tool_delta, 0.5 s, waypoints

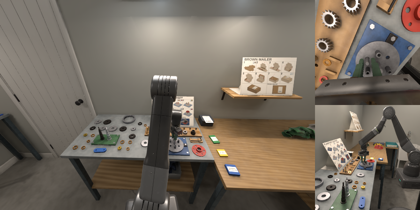R 136 647 617, 0 100 0, 51 0 -86, 21. Base. Camera 1552, 0 48 87, 100 0 0

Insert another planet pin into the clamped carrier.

R485448454500500500506 B500500500
